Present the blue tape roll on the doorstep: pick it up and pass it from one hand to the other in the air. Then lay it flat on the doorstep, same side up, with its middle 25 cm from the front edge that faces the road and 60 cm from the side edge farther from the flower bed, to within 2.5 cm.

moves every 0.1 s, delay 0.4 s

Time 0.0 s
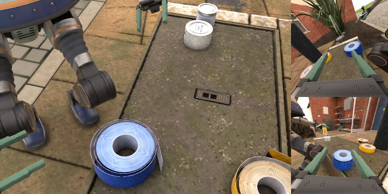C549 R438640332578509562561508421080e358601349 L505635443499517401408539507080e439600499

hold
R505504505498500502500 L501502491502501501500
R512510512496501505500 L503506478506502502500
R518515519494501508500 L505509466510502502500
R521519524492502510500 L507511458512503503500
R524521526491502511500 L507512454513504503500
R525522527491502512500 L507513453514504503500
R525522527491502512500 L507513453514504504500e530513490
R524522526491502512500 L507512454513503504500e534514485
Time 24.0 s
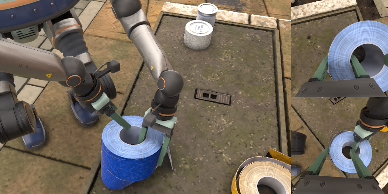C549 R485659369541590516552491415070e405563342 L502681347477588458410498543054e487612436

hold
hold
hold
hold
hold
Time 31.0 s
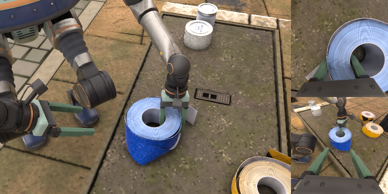C549 R463648357569562539549500413070e358580333 L525694388499596472401495488054e492612463

L523497539500482501500
L522497539499483501500
L522497540499483501500
L523497541499483502500
L523497541499482502500e497495515
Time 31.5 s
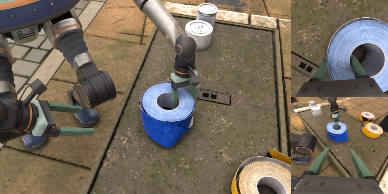C549 R463648357569562539549500413070e358580333 L537694409508596474410495456054e490610476

L523496540499483501500e497495513
L521497539499484501500e498495512
L519496535499486501500
L514496526499489501500
L511497519499492501500
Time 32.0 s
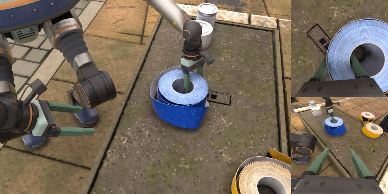C549 R463648357569562539549500413070e358580333 L549694432515596477429495430054e488608485

L507499512498495501500
L505500509498497501500
L503503506
L503504504
L501502502
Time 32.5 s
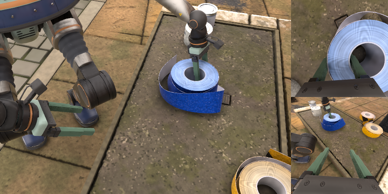C549 R463648357569562539549500413070e358580333 L556694445519596481443495418054e489606488

L500501501498500500500
hold
hold
L499500500498500500500
hold
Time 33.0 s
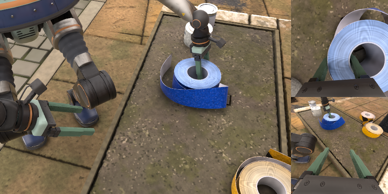C549 R463648357569562539549500413070e358580333 L558696447519596481445495417054e490606487

hold
hold
hold
hold
hold
